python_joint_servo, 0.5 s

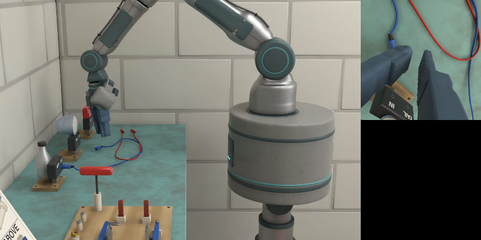R joints 2 47 94 6 46 -47, 594 -4 70, -12 8 -99, -64 76 14, 14. Torso joints 257. Base. Camera 199 1620 552, 8 -96 -26, -100 -8 0
arm.servo_j([0.039, 0.814, 1.641, 0.098, 0.809, -0.818])
arm.gripper.move(0.014)
torso.move(0.257)
base.move(0.000, 0.000, 0.000)

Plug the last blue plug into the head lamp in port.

arm.servo_j([0.055, 0.893, 1.485, 0.106, 0.970, -0.995])
